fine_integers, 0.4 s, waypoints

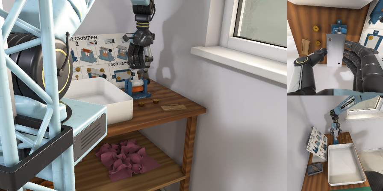R 855 52 159, -1 -1 -100, 61 79 -1, 46, tips 0 -36 176, 30 34 178, 0 34 178, -30 34 178. Camera -387 -409 522, 88 31 -36, 35 -94 4
85482,5205,15855,-10070,-29685,161,4635,0,-3560,17557,3034,3408,17816,0,3405,17790,-3034,3401,17791

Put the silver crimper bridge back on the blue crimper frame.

86465,6243,14356,-10178,-29626,32,3164,0,-1609,16988,3034,2247,17542,0,2248,17519,-3034,2245,17521
